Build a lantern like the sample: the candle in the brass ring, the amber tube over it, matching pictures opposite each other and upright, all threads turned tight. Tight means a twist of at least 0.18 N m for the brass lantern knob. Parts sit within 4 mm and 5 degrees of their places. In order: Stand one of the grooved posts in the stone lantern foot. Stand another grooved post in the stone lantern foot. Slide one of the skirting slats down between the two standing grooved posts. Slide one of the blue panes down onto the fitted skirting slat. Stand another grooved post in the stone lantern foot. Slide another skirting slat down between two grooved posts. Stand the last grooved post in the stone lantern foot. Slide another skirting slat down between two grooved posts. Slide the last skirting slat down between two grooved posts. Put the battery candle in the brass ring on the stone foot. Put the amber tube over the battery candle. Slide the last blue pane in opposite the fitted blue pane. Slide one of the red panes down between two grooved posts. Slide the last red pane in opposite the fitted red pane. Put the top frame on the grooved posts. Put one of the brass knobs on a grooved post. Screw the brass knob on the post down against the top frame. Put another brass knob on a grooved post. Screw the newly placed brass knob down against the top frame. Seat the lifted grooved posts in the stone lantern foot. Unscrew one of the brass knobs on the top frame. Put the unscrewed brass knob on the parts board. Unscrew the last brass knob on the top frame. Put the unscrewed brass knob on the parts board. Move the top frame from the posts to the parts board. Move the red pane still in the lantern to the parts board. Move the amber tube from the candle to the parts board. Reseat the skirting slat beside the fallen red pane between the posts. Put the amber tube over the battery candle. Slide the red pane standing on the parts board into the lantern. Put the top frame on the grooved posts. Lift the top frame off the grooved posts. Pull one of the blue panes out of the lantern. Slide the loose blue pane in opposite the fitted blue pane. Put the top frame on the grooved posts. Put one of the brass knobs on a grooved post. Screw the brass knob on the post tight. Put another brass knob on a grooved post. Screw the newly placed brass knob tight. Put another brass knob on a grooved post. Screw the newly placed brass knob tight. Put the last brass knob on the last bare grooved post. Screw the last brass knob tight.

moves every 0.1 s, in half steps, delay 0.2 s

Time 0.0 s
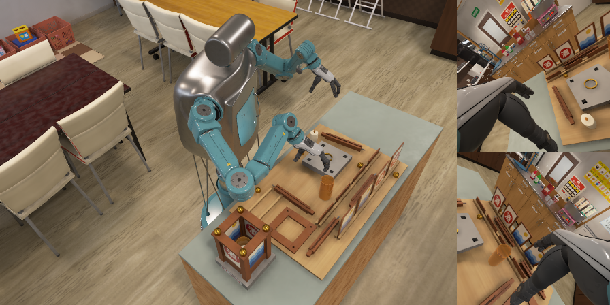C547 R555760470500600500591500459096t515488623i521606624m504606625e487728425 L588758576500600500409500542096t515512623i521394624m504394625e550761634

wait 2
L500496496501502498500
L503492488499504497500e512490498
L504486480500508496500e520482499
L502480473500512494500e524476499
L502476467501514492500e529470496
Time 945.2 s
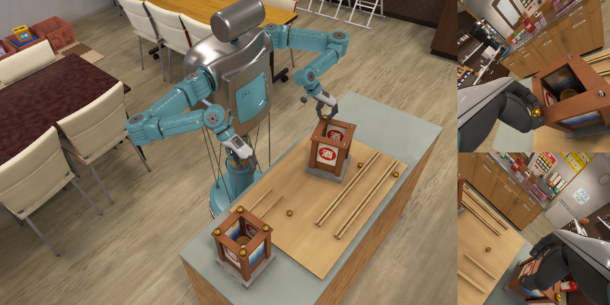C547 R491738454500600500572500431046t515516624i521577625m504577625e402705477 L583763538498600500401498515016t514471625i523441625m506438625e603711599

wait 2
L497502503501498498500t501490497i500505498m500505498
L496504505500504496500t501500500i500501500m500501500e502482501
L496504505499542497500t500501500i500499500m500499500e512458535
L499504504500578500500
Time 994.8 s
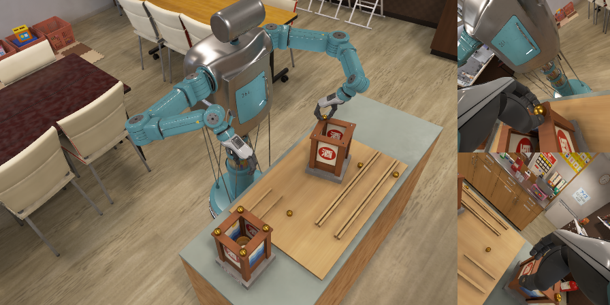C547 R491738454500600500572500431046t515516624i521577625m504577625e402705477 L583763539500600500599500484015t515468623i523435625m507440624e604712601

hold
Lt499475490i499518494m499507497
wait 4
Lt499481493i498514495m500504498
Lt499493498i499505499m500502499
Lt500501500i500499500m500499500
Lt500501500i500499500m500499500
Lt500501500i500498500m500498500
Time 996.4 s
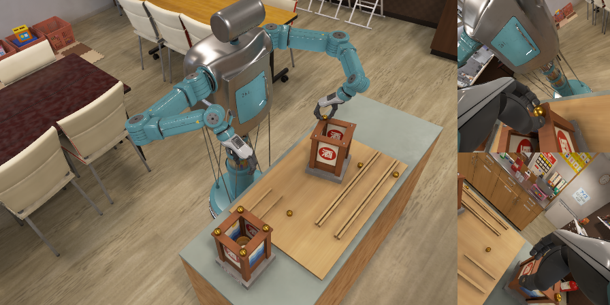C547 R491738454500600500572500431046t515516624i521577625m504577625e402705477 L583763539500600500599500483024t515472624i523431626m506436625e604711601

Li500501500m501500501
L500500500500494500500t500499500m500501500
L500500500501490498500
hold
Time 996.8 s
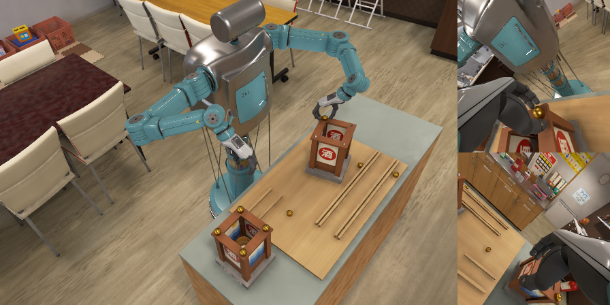C547 R491738454500600500572500431046t515516624i521577625m504577625e402705477 L583763539500600500599500483035t515478625i523429626m507428626e604711601

L500500500500496500500
hold
L500500500500500500500
hold
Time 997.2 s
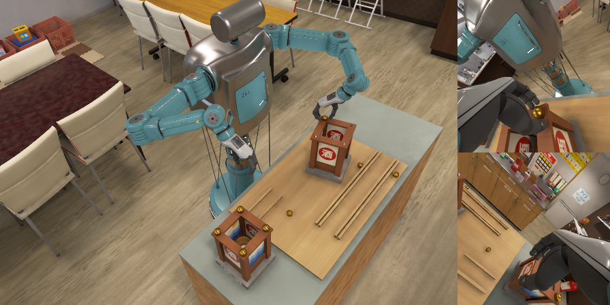C547 R491738454500600500572500431046t515516624i521577625m504577625e402705477 L583763539501600500599500488033t515477625i523429626m506429625e604711602

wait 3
L501502498
hold
L500502500
hold
hold
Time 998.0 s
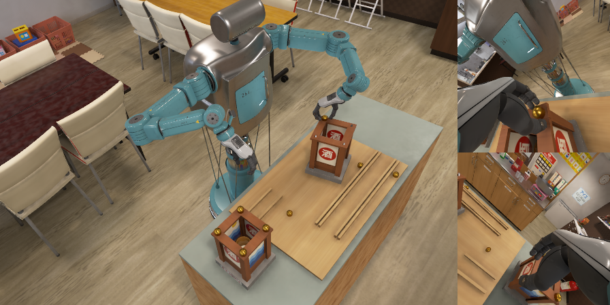C547 R491738454500600500572500431046t515516624i521577625m504577625e402705477 L583763539501600500599500488033t515477625i523429626m506429625e604712602

Lt500497500i500503500m500503500
Lt500495500i500505500m500505500
L501500503t500495500i500506500m500505500
Lt500495500i500506500m500505500
L500500500t500495500i500506500m500505500
Lt500496500i500503500m500500499
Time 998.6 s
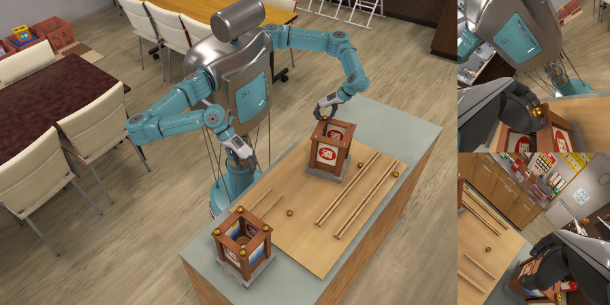C547 R491738454500600500572500431046t515516624i521577625m504577625e402705477 L583763539501600500599500488025t515473625i523433626m506433625e604712602

Lt500496499i500503499m500503499
Lt501484495i499508497m500508497
Lt503475490i498514495m499514495
L500498500500502500500t502480492i498511496m499511495
L500498500500510500500t502479492i498512496m499512495
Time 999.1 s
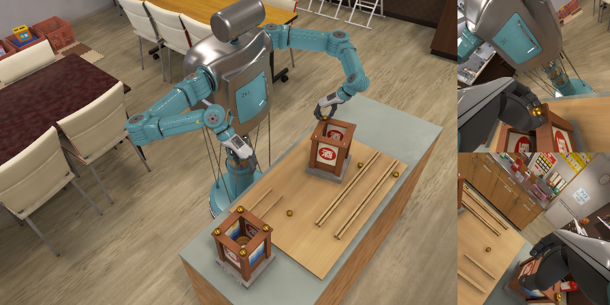C547 R491738454500600500572500431046t515516624i521577625m504577625e402705477 L583763539501600500599500488018t515469624i524437625m506435625e604712602

L500498500500518500500
L500498500500522500500t502478492i498512496
L500498500500524500500
L500498500500524500500t501475490i497514495m500513495
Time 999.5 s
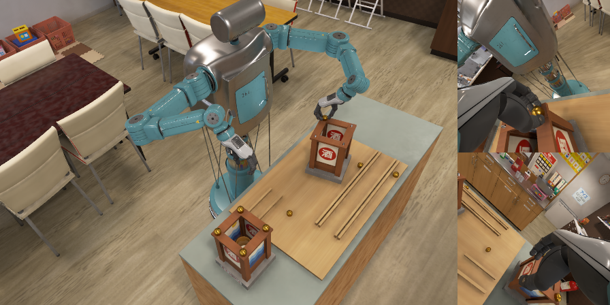C547 R491738454500600500572500431046t515516624i521577625m504577625e402705477 L583763539500600500598500479016t516468624i524438625m505437625e603712600

L500498500500522500500t501472488i497515494m500514494
L500498500500514500500t500471488
Lm501513494e499492497
Lt498472488
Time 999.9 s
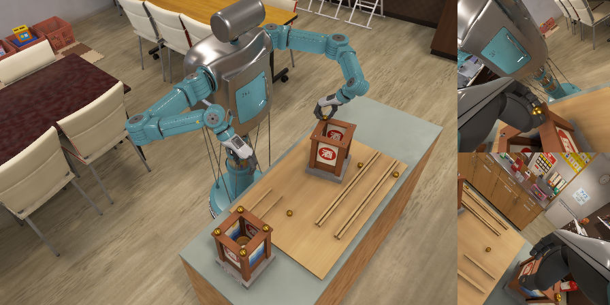C547 R491738454500600500572500431046t515516624i521577625m504577625e402705477 L583763539500600500593500464015t518468624i524438625m505438625e602712596

hold
hold
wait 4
L500498500500512500500t497472488i497515495
L500498500500520500500
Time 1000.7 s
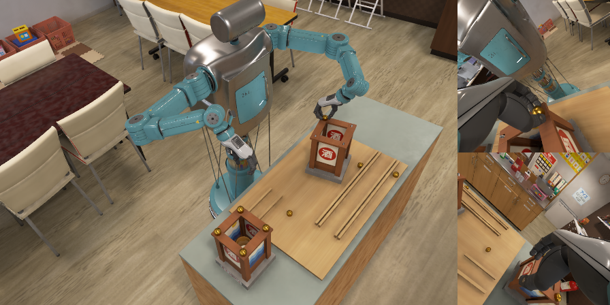C547 R491738454500600500572500431046t515516624i521577625m504577625e402705477 L583763539500600500593500463015t518468624i524438625m506437625e602711596

L500498500500524500500
L500498500501522498500
L500498500501516498500t496472488
hold
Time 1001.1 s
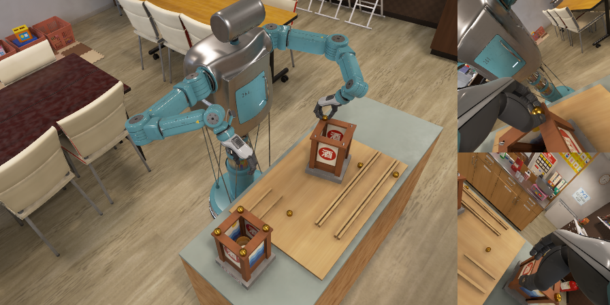C547 R491738454500600500572500431046t515516624i521577625m504577625e402705477 L583763539500600500587500451015t518468624i523438625m506438625e601711593

hold
Lt494472488
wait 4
Lt493472488i499515495
hold
hold
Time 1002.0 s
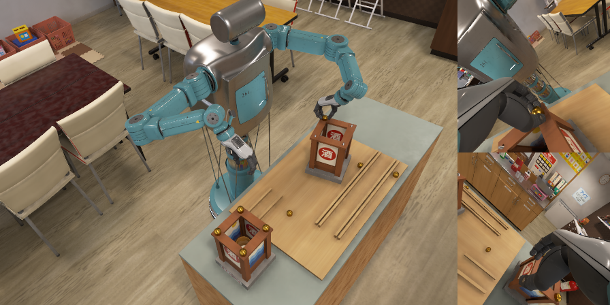C547 R491738454500600500572500431046t515516624i521577625m504577625e402705477 L583763539500600501585500448015t518468624i523439625m506437625e600711592

L500498500500510500500
L501498498500518500500
L499498497500522500500t494473488i497509496m500516493
L499498497498522499500e494484483
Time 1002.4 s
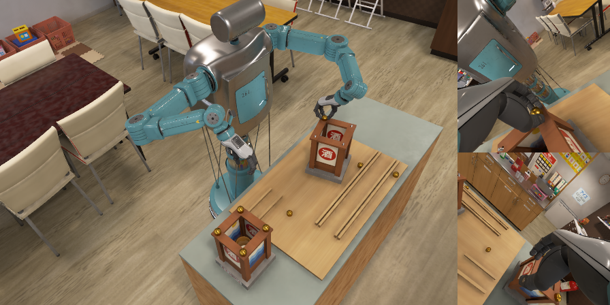C547 R491738454500600500572500431046t515516624i521577625m504577625e402705477 L584763539500600500584500446013t516467624i524442625m506436625e600711592

L499498497498516499500
hold
hold
hold
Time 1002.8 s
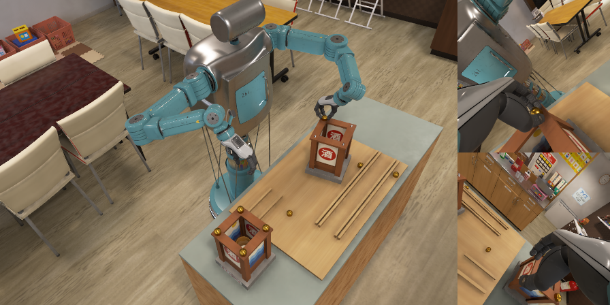C547 R491738454500600500572500431046t515516624i521577625m504577625e402705477 L584763539500600500576500435013t517467624i523442624m506436625e599709589

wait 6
Lt496480493i499507498m500513495
Lt497493498i500502499m500505499
Lt500501500i500499500m500499500
Lt499501500m500499500
L498500499t499502500i499498500m500498500
Lt499502500i500498500m500498500
Lt498506500i500493500m500495499
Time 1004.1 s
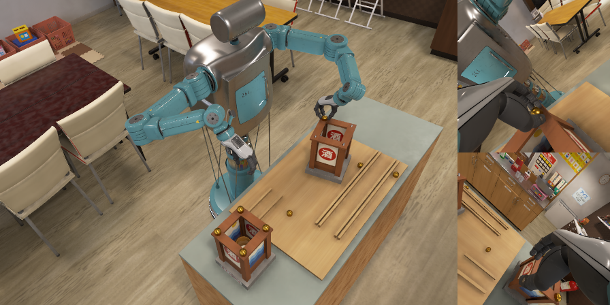C547 R491738454500600500572500431046t515516624i521577625m504577625e402705477 L584763539500600500576500435017t518469624i524440625m506433626e599709589

Lt498509500i500489500m500493499
Li500488500m500496499
Lt499504500i500493500m500499500
Li500499500m500502500
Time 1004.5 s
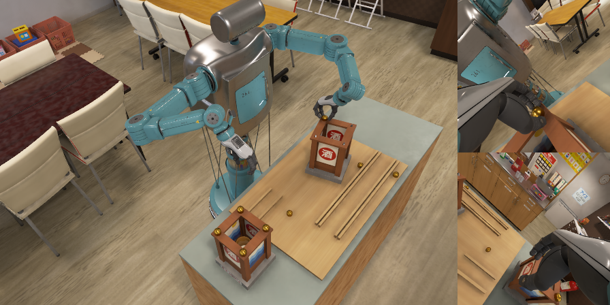C547 R491738454500600500572500431046t515516624i521577625m504577625e402705477 L583763539500600500575499434028t516474624i524434625m506429625e599709589

hold
hold
hold
hold
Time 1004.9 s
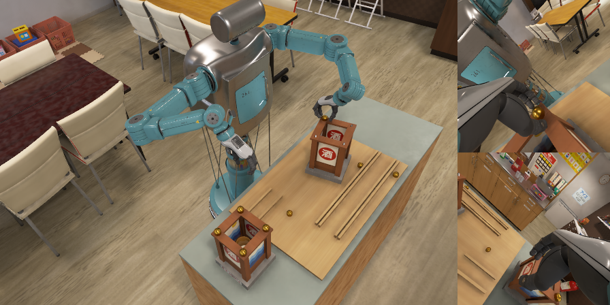C547 R491738454500600500572500431046t515516624i521577625m504577625e402705477 L583763539500600500575499434035t515478624i524428625m506429625e599709589

L500502500
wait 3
Ri500502500
Rt500493501i501509501m500505500
Rt500483501i502515501m501514501
Rt500476499i502523499m501523500
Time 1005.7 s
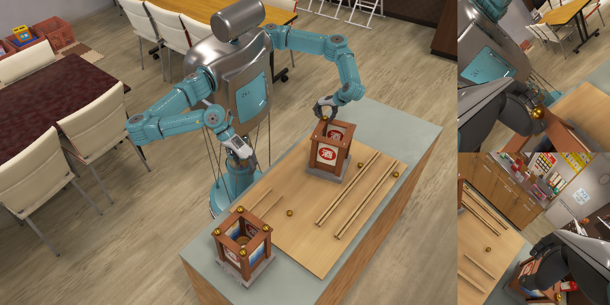C547 R491738454500600500572500431047t515516624i521578626m504577625e402705477 L583763539500600500575499434035t515478624i524428625m506429625e599709589

Rt500478498i502520498m502523500
Rm501516499
Ri501505499
hold
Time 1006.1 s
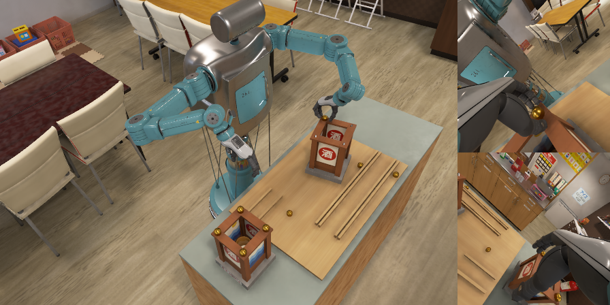C547 R491738454500600500572500431096t515492624i523603625m506602626e402705477 L583763539500600500575499434035t515478624i524428625m506429625e599709589

hold
R517526500t500511502i500495501m500495500 L501470503500496500500e503472503
R536554501t500516502i500489501m500489500 L504446506500490500500e505454509
R549572502t500516501i500488501m500488500 L509454510500480500500e510468523
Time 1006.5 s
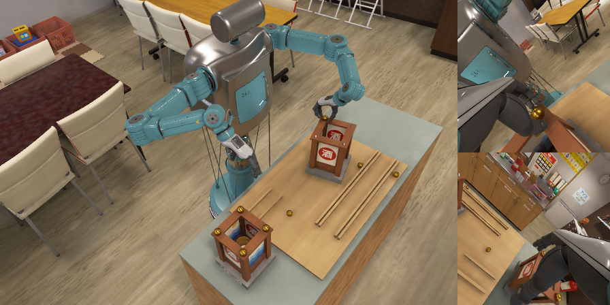C547 R492739454500600500572500431096t515488623i524606624m506606625e402705477 L583763539500600500576500435035t515478624i524428625m506429625e599709589

R551578501t500511500i500489500m500488500e543496472 L511478515502470501500e514486536
R553580502t500509500i500489500m500488500 L514492518502464501500
R553578502498500499500t500512500i500489500m500488500 L514492518500462500500
R552580503t500512500i500489500m500488500 L512492518500462500500
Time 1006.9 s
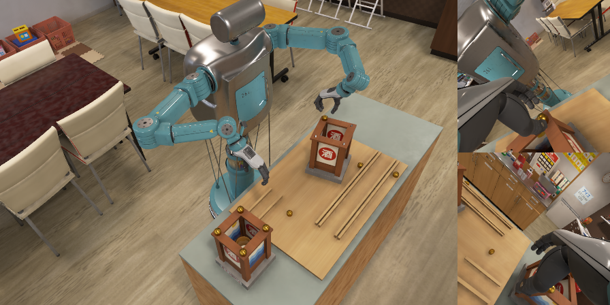C547 R502754454500600500572501431071t515506625i524591626m506592625e409705472 L585755542501600501586500448035t515478624i524428625m506429625e601703594

R553580502i500489500m500489500 L514492518500462500500
R553578502t500504499i500497499m500497499 L514494518499462502500
R553580502t500499500i500498500m500498500 L513494520499462502500
R553580502t500500499i500498500m500498500 L513492520500464500500
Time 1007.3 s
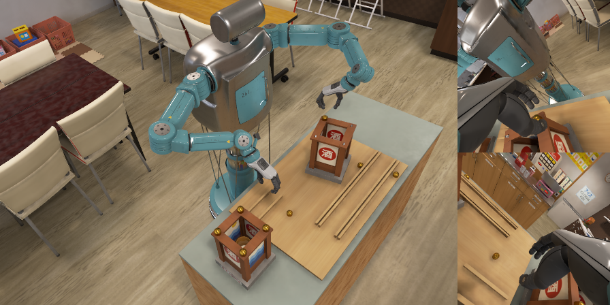C547 R513771454499600500572500431045t515518625i524577626m506577625e422707465 L588753546501600501597499475035t515478624i524428625m506429625e604703603

R553578502t501510498i499492499m500493499e572526487 L514492518500464500500
R551578501t500501500i500498500m500498500 L514492518500462500500
R551578503t500505500i500497500m500497500 L514492518500462500500
R544576502t500496501i500502501m500501501 L514494518500462500500
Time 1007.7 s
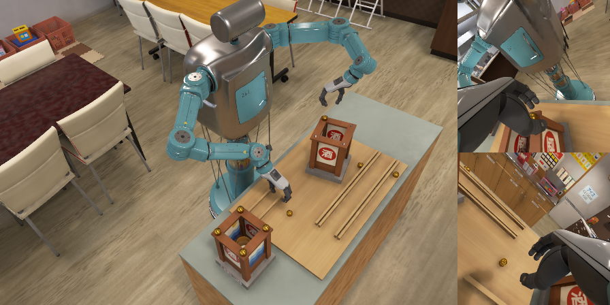C547 R525788455500600500572500431036t515522623i523573625m506573625e437712462 L591752550500600500600500502035t515478624i524428625m506429625e607703614

R536572501i500501500 L514494518500464500500
R522566500 L513492520500464500500
R511556500 L513492520499462502500
R504532500 L514492518499462502500
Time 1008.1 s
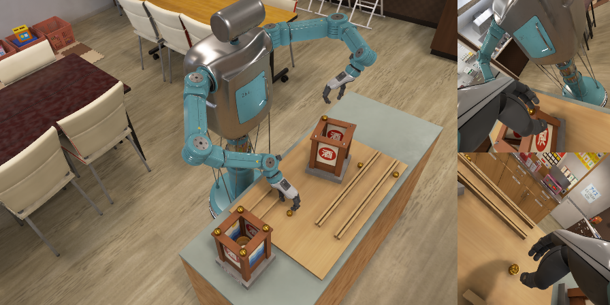C547 R533804455500600500572500431039t515520624i524574625m506574626e450721462 L594750554500600501596499529035t515478624i524428625m506429625e607703625

R502510501e506502500 L514492518500462500500e494492549
Re503494499 L512492518500464500500
L512494518500464500500
L514494518500462500500
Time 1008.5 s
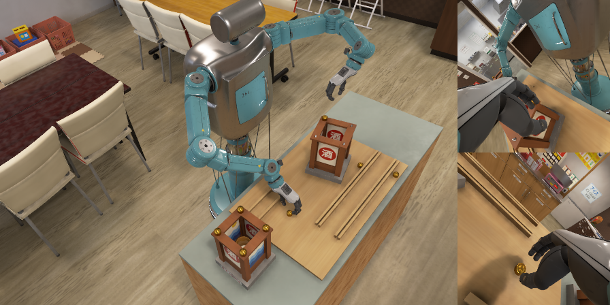C547 R534810455500600500572500431040t515520624i524574625m506574626e453726463 L597748558500600501584500555035t515478624i524428625m506429625e606702636

L513494520500462500500
L513492520500464500500
L514492518500464500500
L514492518500462500500
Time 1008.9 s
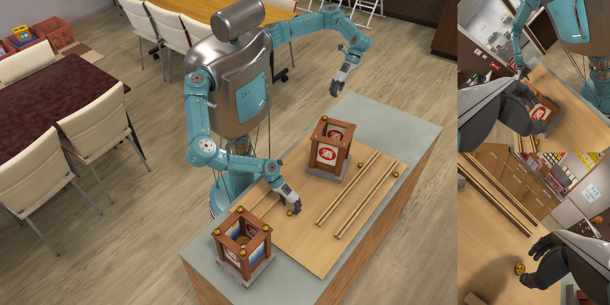C547 R534810455500600500572500431040t515520624i524574625m506574626e453725463 L600747562500600500565500576035t515478624i524428625m506429625e604702646

L514492518500462500500
L513492520500462500500
L514494518500464500500
L514494518500464500500
